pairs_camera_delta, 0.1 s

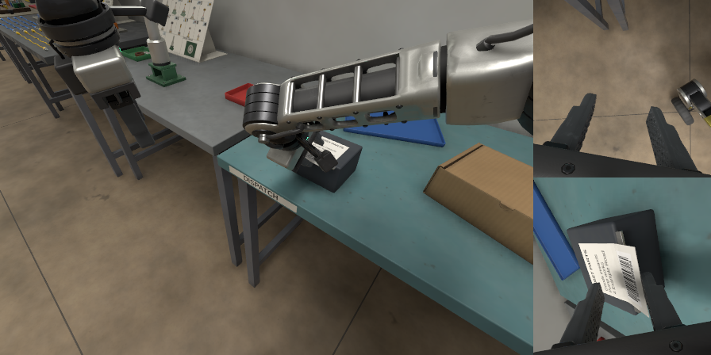R 96 -54 519, 46 17 87, -47 88 7, 40. L -192 -78 375, 5 61 79, 50 67 -55, 54. Base. Head 12 42. Camera 406, 0 -74 -67

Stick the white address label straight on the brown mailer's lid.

R: position x=+2 y=-1 z=+2 rotation rx=+0.5 ry=+0.3 rz=-0.4 grip=-39 | L: position x=+0 y=+0 z=+0 | base forward=+0 left=+0 turn_left=+0.0
